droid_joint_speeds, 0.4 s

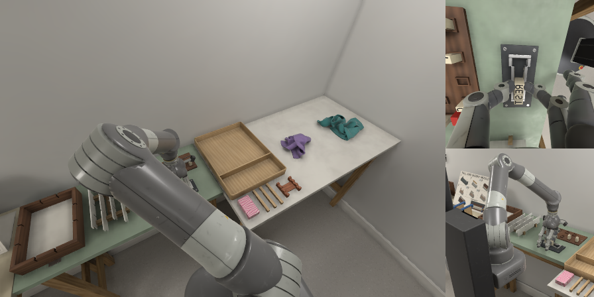R joints -47 51 -45 105 32 58 136, 569 110 909, -6 -1 -100, -99 -10 6, 14, tips 0 -21 175, 30 95 177, 0 17 178, -30 94 176. Torso joints 832. Camera 14 125 1702, 64 -27 -72, -39 -92 0

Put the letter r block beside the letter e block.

[0.01, 0.01, 0.01, 0.00, 0.02, -0.02, 0.00, 0.93, 0.000, -0.033, 0.010, 0.000, 0.000, 0.000, 0.000, 0.050, 0.019, 0.000, 0.000, 0.000, 0.000]
